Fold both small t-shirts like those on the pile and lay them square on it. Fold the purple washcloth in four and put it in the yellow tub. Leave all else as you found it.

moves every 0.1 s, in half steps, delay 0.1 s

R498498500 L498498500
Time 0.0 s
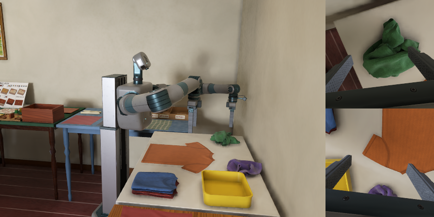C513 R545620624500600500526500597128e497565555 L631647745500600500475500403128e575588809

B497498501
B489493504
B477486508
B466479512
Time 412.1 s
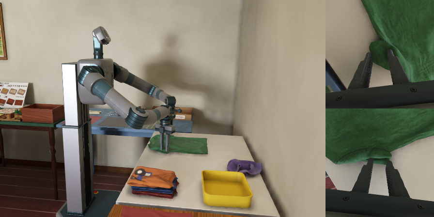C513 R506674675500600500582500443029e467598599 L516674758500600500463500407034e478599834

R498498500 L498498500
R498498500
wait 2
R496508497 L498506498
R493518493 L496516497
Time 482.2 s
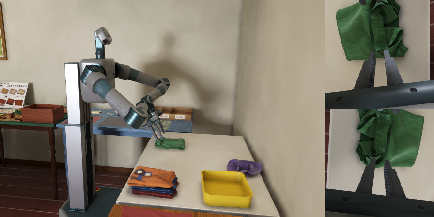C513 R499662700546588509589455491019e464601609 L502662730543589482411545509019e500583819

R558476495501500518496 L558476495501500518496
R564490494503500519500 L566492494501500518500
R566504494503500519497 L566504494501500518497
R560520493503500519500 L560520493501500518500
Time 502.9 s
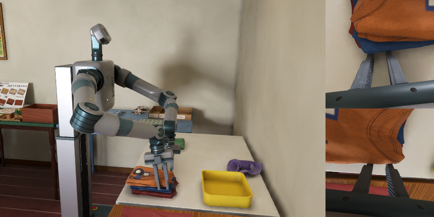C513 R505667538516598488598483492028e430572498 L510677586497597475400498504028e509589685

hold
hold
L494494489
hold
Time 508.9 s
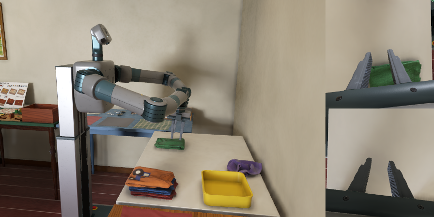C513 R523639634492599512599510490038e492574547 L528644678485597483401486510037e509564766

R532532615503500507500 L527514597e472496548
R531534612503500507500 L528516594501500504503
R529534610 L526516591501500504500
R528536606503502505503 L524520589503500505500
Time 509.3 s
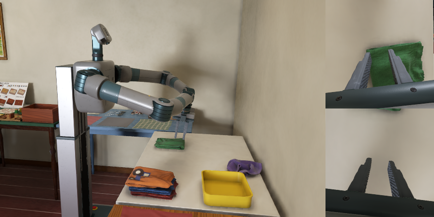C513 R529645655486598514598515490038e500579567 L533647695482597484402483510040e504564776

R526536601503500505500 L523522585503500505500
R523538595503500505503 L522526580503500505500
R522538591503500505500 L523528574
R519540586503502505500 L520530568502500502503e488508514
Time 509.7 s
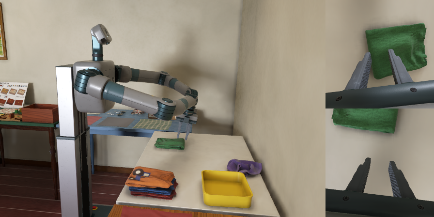C513 R534651672483597515598519490042e503582586 L537651710478596485403480510040e499566783

R518540580 L516532563502502502500
R514538575504500503500 L513536557503502505500
R511536569504500503500 L513538549
R509534560 L508542540
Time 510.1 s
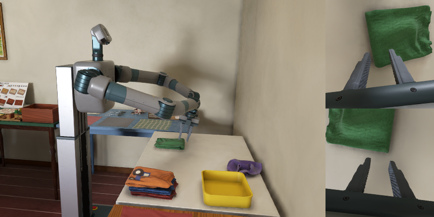C513 R538659687480596517597522490042e503585603 L541657721476596486403477510043e497567785

R506534554502500502500 L505542531502500502500
R502528541 L501534520
hold
R499504506 L500504502
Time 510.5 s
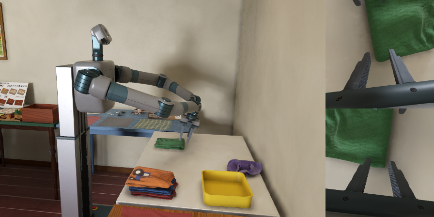C513 R539665696477596517596525490042e501587617 L542664726474596486404475510043e496571785

hold
hold
hold
hold
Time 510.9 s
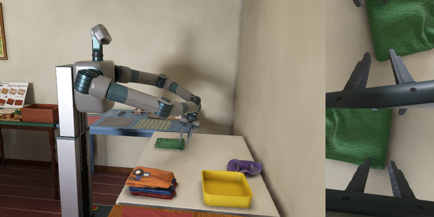C513 R539665696478596518597524490042e501587618 L542665726474596487404476510043e496571785

hold
R499498496 L497498495
R497498493
hold
L498496498
L498496498
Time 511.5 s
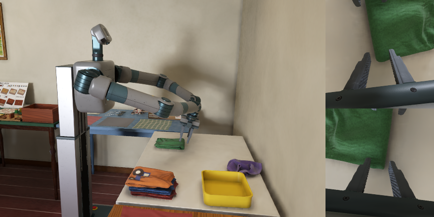C513 R539665696478596518597524490042e501588617 L542665726474596487404476510043e496571785

hold
hold
R496504499 L496504499
R494512499 L494512499
R490524500 L490524500
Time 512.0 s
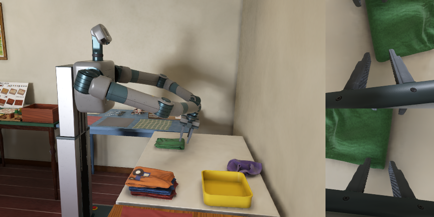C513 R539665696478596518597524490042e501588618 L542665726474596487404476510043e496571785

R488532500 L488532500
R488538500 L488538502
R490540500 L490540500
R492534499 L494536501e504516488
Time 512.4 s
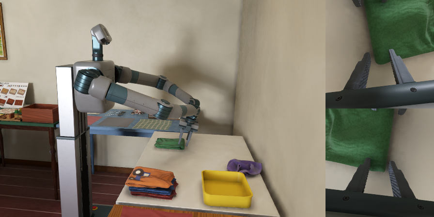C513 R537671696478596518597524490042e500590618 L540671726474596487404476510043e496574785

R494528499500500500495 L496526499500500498495
L496516499
R494506499500500500494 L494506499500500500494
R494500499 L492502499
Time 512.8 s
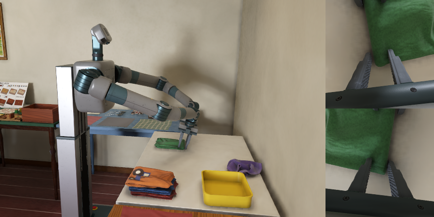C513 R537676696478596518597524490032e498593620 L540676726475596487403476510033e496576784

R492500499500500500490 L494498499500500500490
R492500499500500500490 L494500499500500500490
R492498497500500500495 L494500499500500498495
R492498499 L492500499
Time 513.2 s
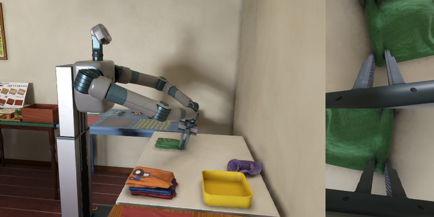C513 R536676697478596518596524490018e498593620 L539676726474596487404476510019e495576784

R492500497500500498492 L492500501500500500491
R492500499 L492500501500500500491
R492500499500500500494 L492500499500500500496
R492500499500500500494 L492500499
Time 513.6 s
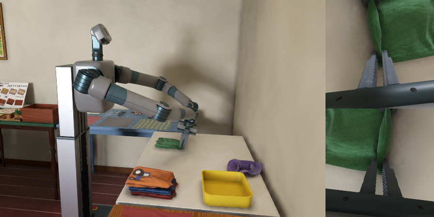C513 R535676697478596518597524490010e498594619 L538676727475596486403476510010e495576785

R492502499500500500495 L492502499500500500495
R492502499500500500495 L492502499500500500495
R492502499 L492502499
hold
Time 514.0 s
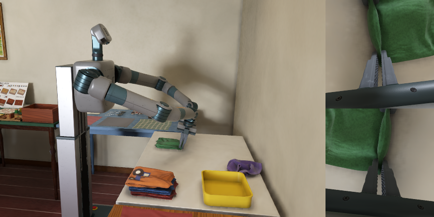C513 R535676697478596518597524490009e498594618 L538676727475596486403476510008e494576785

hold
R494502497
hold
hold
hold
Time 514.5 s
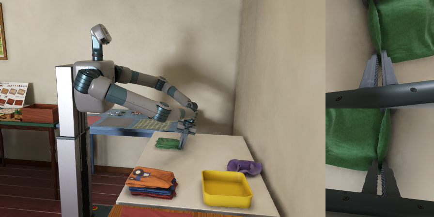C513 R534676697478596518597524490009e498594618 L537676727475596486403476510008e494576786

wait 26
R492484497500500498500 L494482499500500498500
R488464498499500494500 L490464498501500494500
R486444498500500490500 L486442500500500490500
R484432499500500488500 L484432499500500488500
R482424499500500488500 L482422499498500488500
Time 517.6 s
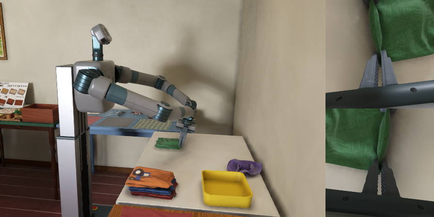C513 R533672697481597517597521490007e500592614 L536672727478597487403479510008e492574789

R480418501498500488500 L482418499498500488500e476456535
R478412500498500488500 L478412500498500488500
R476406500498500488500 L476406500498500488500
R470402499500500488500 L469400501498500488500
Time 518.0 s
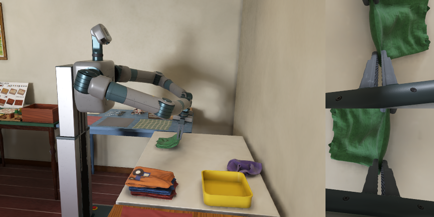C513 R530658697489598517599513490007e503585608 L533658727486598486401487510008e487566796

R464396500500500488500 L465396501500500488500
R464394498500500488500 L464394498500500488500
R466392497498500488500 L468392497500500488500
R477394490498500489500 L477394490498500489500e476458521
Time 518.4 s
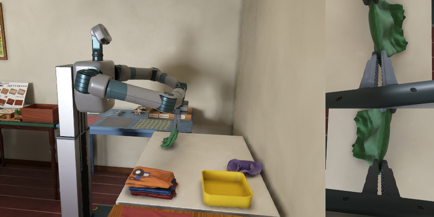C513 R525641697497599516599505490007e506576604 L528641727494599485401495510008e480559803

R486394484498500489500 L486394484498500489500
R496392463499500492500 L496394463499500492500
R501392443499500492500 L501392443499500492500
R504398422499500494500 L504396422499500492500
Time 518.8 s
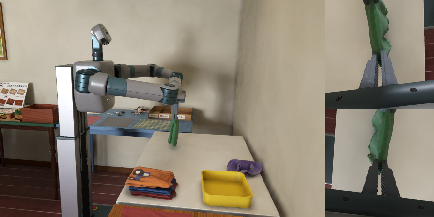C513 R522623695504599515599498489007e508565601 L525623725500599484401502510008e477552805

R506408412499500494500 L506408410499500492500
R507426408499500494500 L507426406e564462441
R511442409499498494500 L511442407499500494500e562464439
R514456409499498496500 L514456409499500494500
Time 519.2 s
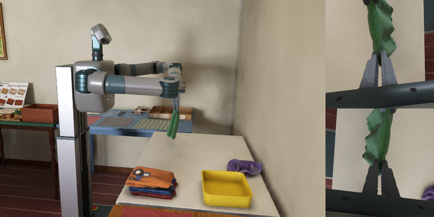C513 R524607681508598515599493489007e508555588 L527607711505599484401506510008e486545798

R519462408499500496500 L518462410499500494500
R521468406499500496500 L521468408499500494500
R523472404499500496500 L523470404
R525476405499500496500 L527474405499500494500
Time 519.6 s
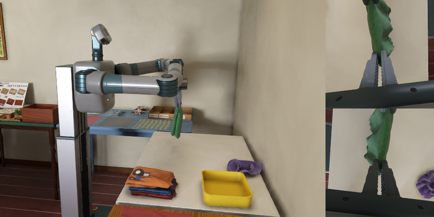C513 R527600666511598515599490490007e506551574 L530600696508598484401509510008e496540786

R527478405499500496500 L527476405
R529482407 L529482407e547480418
R529484409499500496500 L529484409499500496500e546486416
R528488415 L528488413e539486421
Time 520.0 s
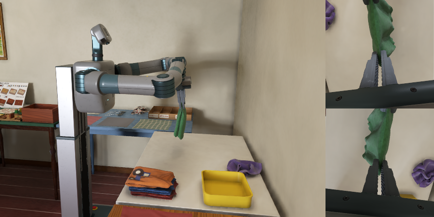C513 R532596649513598514599488490007e501550560 L535596679510598483401511510008e506537772

R527490419 L527492419499500496500
R524496427 L526494427
R523496435498500498500 L522494437
R513498457 L515496458
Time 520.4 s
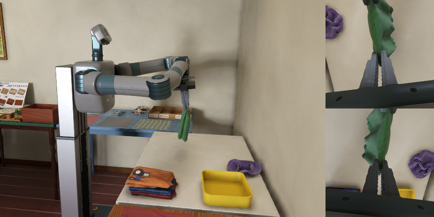C513 R537595635515598514599487490007e496550549 L540595665511598483401513510008e512535759

hold
hold
hold
L498498502500500498500
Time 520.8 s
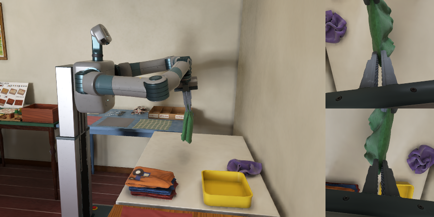C513 R539595629515598514599486490007e494550546 L542595659511598483401513510008e514535754

hold
hold
R498498500 L496498499
hold
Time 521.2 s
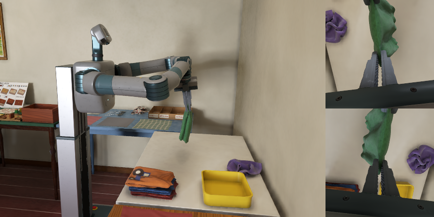C513 R539595630515598513599486490007e494550546 L542595660512598483401514510008e514535753

hold
hold
hold
hold
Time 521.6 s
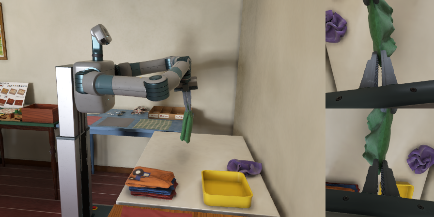C513 R539595630515598513599486490007e494550546 L542595660512598483402514510008e514535753

hold
hold
hold
hold
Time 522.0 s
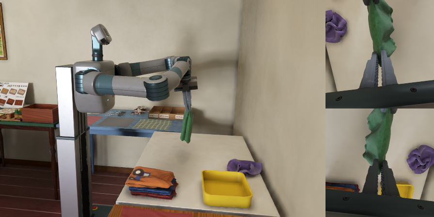C513 R539595630515598513599486490007e494550546 L542595660512598483401514510008e514535753

hold
hold
hold
hold
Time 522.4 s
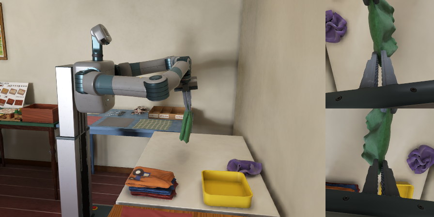C513 R539595630515598513599486490007e494550546 L542595660512598483401514510008e514535753

hold
hold
hold
hold
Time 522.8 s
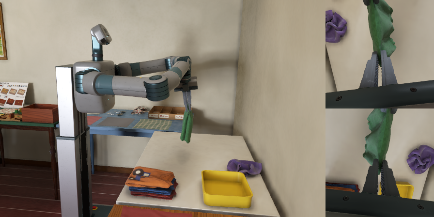C513 R539595630515598513599486490007e494550546 L542595660512598483401514510008e514535753

hold
hold
hold
hold
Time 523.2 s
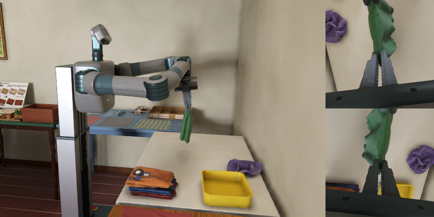C513 R539595630515598513599486490007e494550546 L542595660512598483401514510008e514535753

hold
hold
B498496500
B495489500
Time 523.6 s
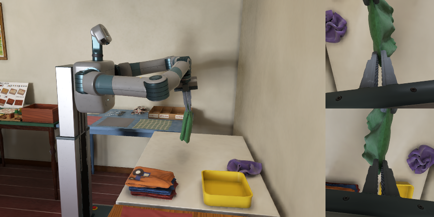C513 R539595630515598513599486490007e494550546 L542595660512598483401514510008e514535753

B490480500
R495496493502500498500 B486471500
B481462500
B477454501
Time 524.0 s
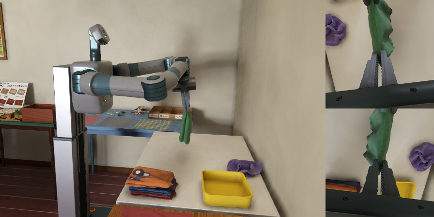C513 R535595624515598513599486490007e490550539 L538595654512598483401514510008e510535747

B474448501
B472443501
B470439500
B469436500
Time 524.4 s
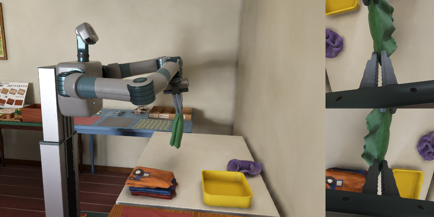C513 R523595604516598514598486490007e478550520 L526594634512598483401514510008e497535728

B468435500
R496498497 B468435501
B469436501
B470439500
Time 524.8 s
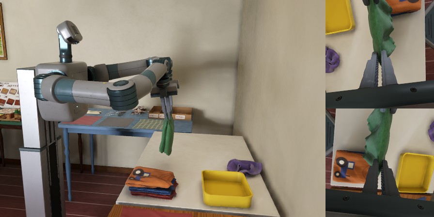C513 R507595579516598514599486490007e463550495 L510595609512598483401514510008e482535703

B472444500
B475450500
B479456500
B482464500
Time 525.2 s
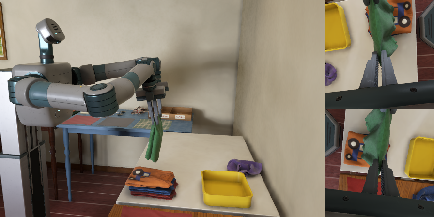C513 R493595557516598515598486490007e449550473 L496594587512598484401514510008e468535681

B486472501
B491481501
B495490500
hold
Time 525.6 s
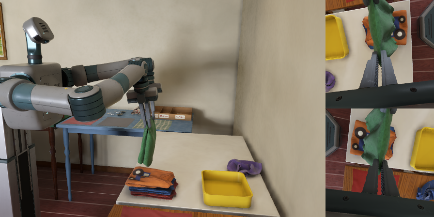C513 R486595545516598515599486491007e442550462 L489594575512598484401514510008e460535669

hold
hold
hold
hold
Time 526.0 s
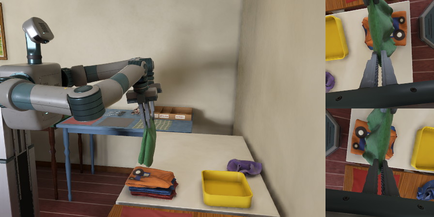C513 R486595546515598514599486491007e441550461 L489595576512598483401514510008e460535669

R496498497500500500500
hold
hold
hold
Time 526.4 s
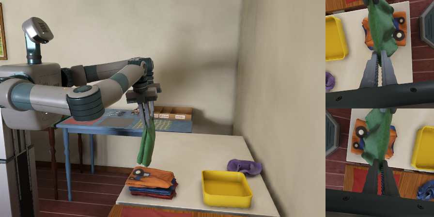C513 R485595545515598514599486491007e441550461 L488594575512598483401514510008e460535669

hold
hold
hold
hold
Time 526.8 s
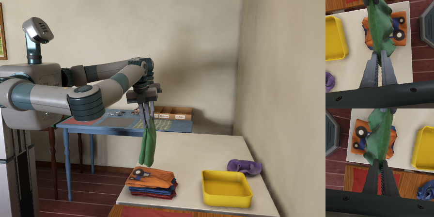C513 R486595545515598514599486491007e441550461 L488595575512598483401514510008e460535669

hold
hold
hold
hold
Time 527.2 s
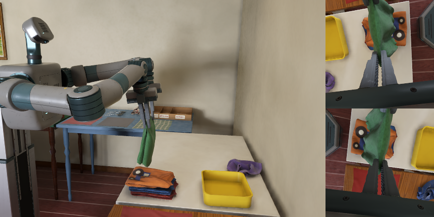C513 R486595545515598514599486491007e441550461 L488595575512598483401514510008e460535669

hold
hold
hold
hold
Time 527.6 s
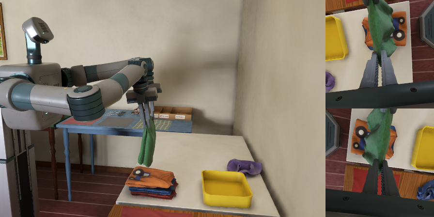C513 R486595545515598514599486491007e441550461 L488595575512598483401514510008e460535669

hold
hold
hold
hold
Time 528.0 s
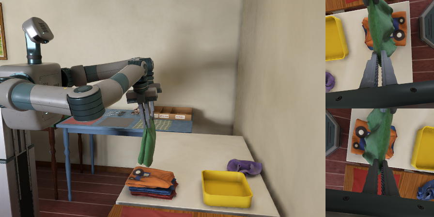C513 R486595545515598514599486491007e441550461 L488595575512598483401514510008e460535669

R514496498 L514498498
R533496497 L535500497
R556498495 L556500495
R568500495 L568502495
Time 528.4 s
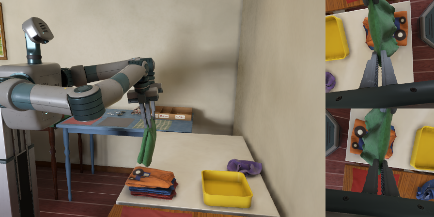C513 R488595545515598514599486491007e442550462 L491594575512598483401514510008e460535668

R578502494 L578502494
R582502493 L584502495
R586502491 L588502494
R588504492 L588502492e514506450
